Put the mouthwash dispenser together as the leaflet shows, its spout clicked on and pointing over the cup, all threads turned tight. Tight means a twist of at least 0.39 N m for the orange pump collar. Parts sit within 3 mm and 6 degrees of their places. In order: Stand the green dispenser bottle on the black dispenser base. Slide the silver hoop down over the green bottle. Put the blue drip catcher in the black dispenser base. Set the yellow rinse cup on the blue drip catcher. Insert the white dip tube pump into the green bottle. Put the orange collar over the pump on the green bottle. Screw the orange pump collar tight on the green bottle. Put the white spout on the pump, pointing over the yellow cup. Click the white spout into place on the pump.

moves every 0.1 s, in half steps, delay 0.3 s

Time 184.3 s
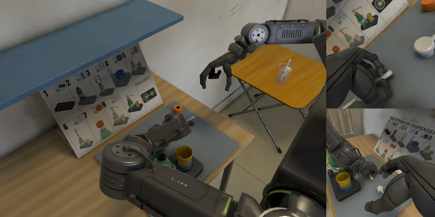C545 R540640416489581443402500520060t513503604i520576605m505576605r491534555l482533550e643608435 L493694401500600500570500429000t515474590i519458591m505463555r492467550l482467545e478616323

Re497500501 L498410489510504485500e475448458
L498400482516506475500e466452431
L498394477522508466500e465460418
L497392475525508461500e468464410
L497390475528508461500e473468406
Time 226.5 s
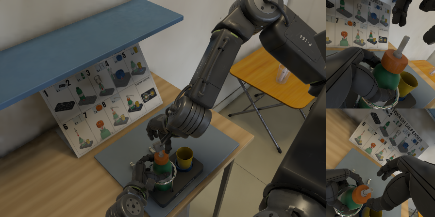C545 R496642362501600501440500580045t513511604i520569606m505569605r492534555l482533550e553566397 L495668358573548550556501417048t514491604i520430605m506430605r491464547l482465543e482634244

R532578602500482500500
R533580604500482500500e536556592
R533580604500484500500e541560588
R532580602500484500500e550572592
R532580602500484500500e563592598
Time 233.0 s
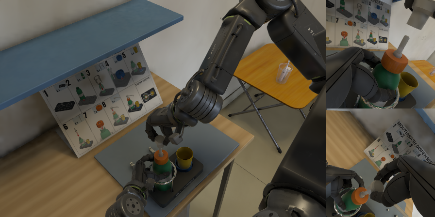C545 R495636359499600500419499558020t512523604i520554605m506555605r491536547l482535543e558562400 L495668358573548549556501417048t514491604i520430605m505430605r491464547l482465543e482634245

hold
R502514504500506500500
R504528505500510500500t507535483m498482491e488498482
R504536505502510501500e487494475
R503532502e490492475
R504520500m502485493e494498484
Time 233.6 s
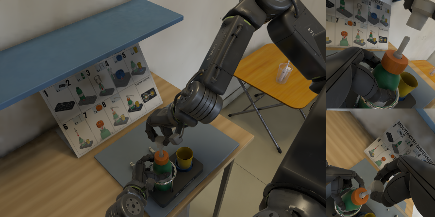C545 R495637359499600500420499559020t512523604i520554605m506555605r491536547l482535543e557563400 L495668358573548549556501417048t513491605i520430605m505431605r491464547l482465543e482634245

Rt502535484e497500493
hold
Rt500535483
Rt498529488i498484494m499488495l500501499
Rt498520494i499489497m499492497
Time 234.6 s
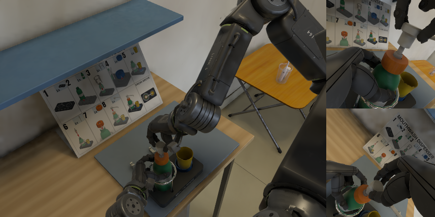C545 R495642359498600501422498562022t515520605i520555606m505555605r491536546l481535543e556562396 L495668358573548549556501417048t513492605i520431605m505431605r491464547l482465543e482634245

R503496499t500495499i500505499m500505499r500500501l501500501
R504484498t498495500i500505500m499507500r500500503
R506472499t496503500i500497500m499498501r500498509l501498507
R506474499t496511500i500490500m499490500
Rt498513500i500489500m500488500
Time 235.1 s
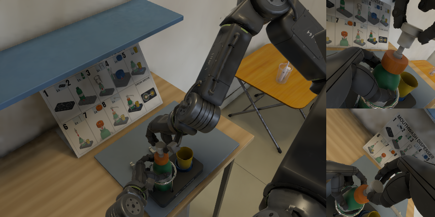C545 R495642359498600501422498562030t517517604i520560605m506559604r491536547l481535544e556561396 L495668358573548549556501417048t513491605i520431605m505431605r491464547l482465543e482634245

Rt499503500i500499500m500499500
Rt501509498i499496499m500497499r500500499l500500499
Rt500503500i500497500m500498500r501500500l501500500
Rt500504499i500497499m500497499
Rt501510496i499494498m500494497r500500498l500501498
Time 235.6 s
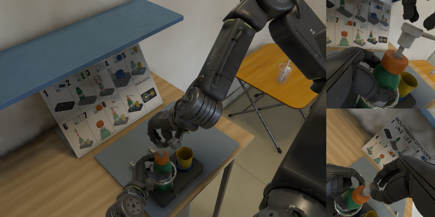C545 R496639359498600501422498562014t513526604i520552605m505553605r491534556l482533550e558560397 L495668358573548549556501417048t513491605i520431605m505431605r491464547l482465543e482634245

R502500501t499500500i499500500m500500501r499500500l500501500
R502506501t500505499i499498500m500498500r500500499l500500499
R503510499t501510496i499495498m500495498r500500498l500500498
R503514499t500496502i501502501m500501501r500500501l500500501
R503514499
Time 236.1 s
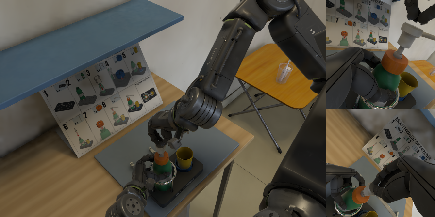C545 R496639359498600501422498562001t513534602i519547604m505548604r491534554l482533549e557560397 L495668358573548549556501417048t513491605i520431605m505431605r491464547l482465543e482634245

R504518500
R503524502t499491503i501505502m500504502e487520509
Rt499490503i501505502m500504502
Rt499489503i502506502m500505502
R502524501t499488503
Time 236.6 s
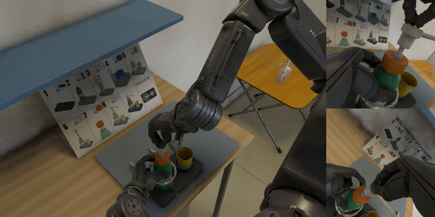C545 R496640359498600501422497562000t513536602i519546604m505546604r492534555l482533550e556561397 L495668358573548550556501417048t513491605i520431605m505431605r491464547l482465543e482634245

R502524501499500497500t499486504i502507503m501506503
Rt499485504i502508503m501506503
R502520501t499484504i502509503m501507503
R502506501t499483504i502510503
R502492501t498479504i502514503m501510503
R502490501t498472502i502520502m500516502
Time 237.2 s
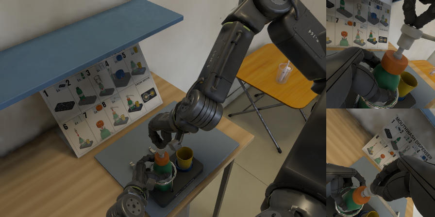C545 R496640359497600501422498562000t513536603i519545604m505547604r492534555l482533550e556562398 L495668358573548550556501417048t513491605i520431605m505431605r491464547l482465543e482634245

Rt499470499i500515499m500518500
Rt500492498i499505498m499507498
Rt501506499i499498499m500499499
Rt501511500
hold
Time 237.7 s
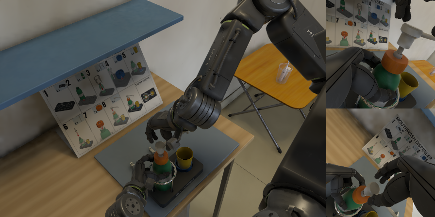C545 R495639359499600501422499562048t512506605i521565606m506566606r492534555l482533550e557562398 L495668358573547549556501417048t514492605i520431605m505431604r491464547l482465543e482634245

hold
hold
R502508501
R502516501
R501522503
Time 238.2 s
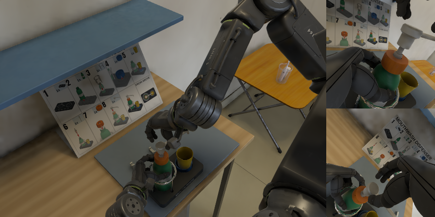C545 R496639359499600501422498562034t513516605i520562606m506563606r492534555l482533550e557562398 L495668358573548549556501417048t513492605i520431605m505431604r491464547l482465543e482634245

R501520503
R502514501
hold
hold
Rt500503500i500496500m500496500
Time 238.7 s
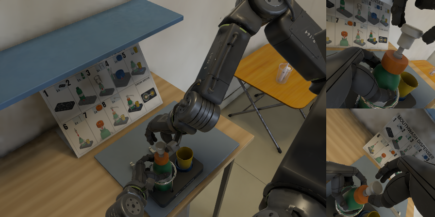C545 R495642359499600501422499562034t513516605i520562606m506563606r492534555l482533550e555564398 L495668358573548549556501417048t513492605i520431605m505431604r491464547l482465543e482634245

Rt500506500i500494500m500494500
Ri500494500m500494500
Rt500506500i500494500m500494500 Lm500518496
Rt500501500i500493500m500494500
Rt500506499i499497499m499497499
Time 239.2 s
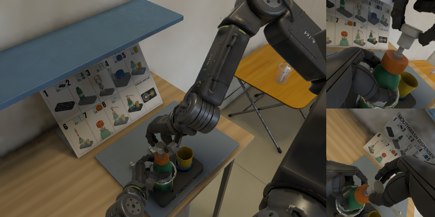C545 R495643359499600501422499562025t513520605i520557606m506557606r492534555l482533550e555564398 L495668358573548549556501417048t513492605i520431605m505431604r491464547l482465543e482634245

Rt501515496i499495498m499494497r500500498l500500498
Rt502524492i498492496m499491495
Rt502525491i498489496m500490495r500500497l501500498
R503496502i498488496m500488495l501501498
Rt501520494i499490497m500489496r500500498
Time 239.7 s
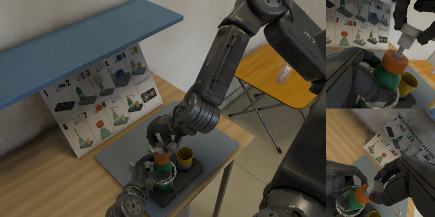C545 R495643359499600501422499562021t513522605i520555605m505556605r492534554l482533548e555564398 L495668358573548549556501417048t513491605i520431605m506431605r491464547l482465543e482634245

Rt501517495i499491498m500491497r500500498l500500498
Rr500500498l500500498
Rr500500498
Rr500500498l500500498
hold
Rt500517495r500501498l500501498 Lt502473495i498513499m499514497
L504496500t500491499i499504500m500505499
L504490500t500501500i500499500m500499500
Lt500501500i500499500m500499500
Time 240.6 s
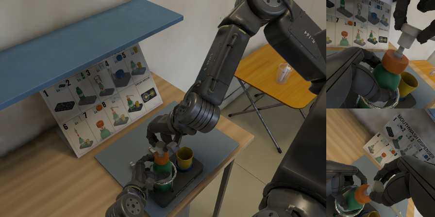C545 R495643359499600501422499562021t513522605i521554606m506556606r492534548l482534544e555564398 L495668358573548549556501417048t514492605i520430605m506431605r491464547l482465543e482634245

R503498499r500501499 Lt500501500i500499500m500499500
Lt500502500i500498500m500498500
L498496499t500506500i500495500m500495500r500501501l500500501
L482488488t500510500i500490500m500489500r500501504l500500502
L462480473t499511500i500487500m500487500r500501503l500501502
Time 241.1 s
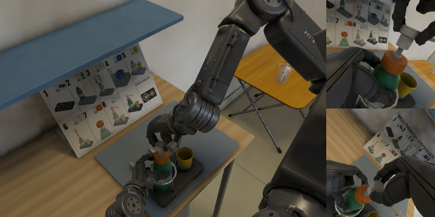C545 R495642359499600501422499562021t513522605i521554606m506556606r492536547l482535543e555564398 L495667358573548549556500417054t514494604i520428605m506428605r491464547l482465543e482633244

L448472462t499507500i500492500m499492500r500501506l501502504
L440468457i500498500m499498500l500501503
L436466456t500499500l500500503
L437468457t500499500i500501500r500500502l500500501
L456476469l500500501
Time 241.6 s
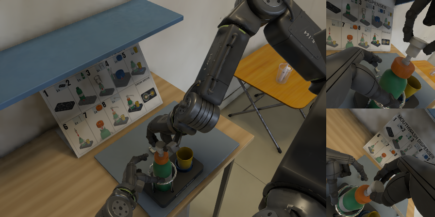C545 R495643359499600501422499562021t512522605i521554606m506556606r492536547l482535543e555564398 L486663352573548549556500417079t513507604i520415606m505415605r491466554l482467547e484630240

hold
Rt502517495m499490496 Ll501500501
L503498499
hold
hold
